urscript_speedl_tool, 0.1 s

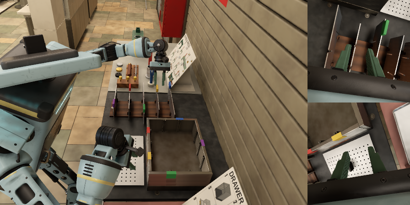R -27 751 593, 36 89 26, -11 32 -94, 40. L 83 723 1124, 2 88 -47, -100 -1 -7, 33. Base. Camera 938, 4 61 79, 100 -7 0

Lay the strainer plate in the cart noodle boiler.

speedl(in_tool([-0.129, -0.148, 0.137, -0.31, -0.08, -0.30]), a=5) # right
rq_move(163) # right
speedl(in_tool([-0.024, -0.006, 0.042, -0.01, -0.04, 0.01]), a=5) # left
rq_move(179) # left
set_base([0.000, 0.000, 0.00])
